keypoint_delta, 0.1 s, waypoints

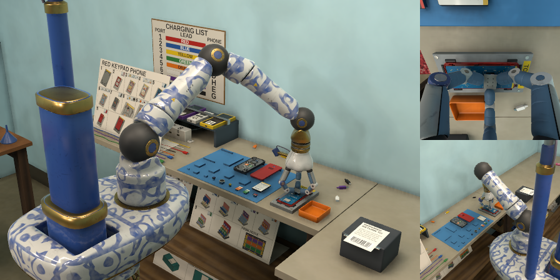R 284 814 1477, 1 100 0, 95 -1 32, 24, tips 0 -19 132, 17 10 132, -17 10 132. Base. Camera 838, 0 39 92, 100 0 0

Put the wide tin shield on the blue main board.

R500507500514500503485500495t500502499i497498499m503499498 B501500500
